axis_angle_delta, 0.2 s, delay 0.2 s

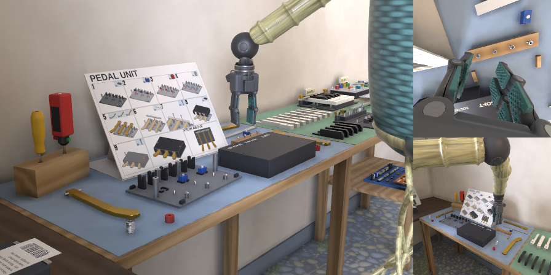R 780 -428 91, -1 1 -100, -53 -85 0, 42. Camera -124 826 432, 62 -74 -26, -76 -65 0

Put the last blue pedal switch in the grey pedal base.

position: 4.8 -8.2 -0.3; rotation: -0.03 -0.03 1.00 12.3; gripper: 4.3
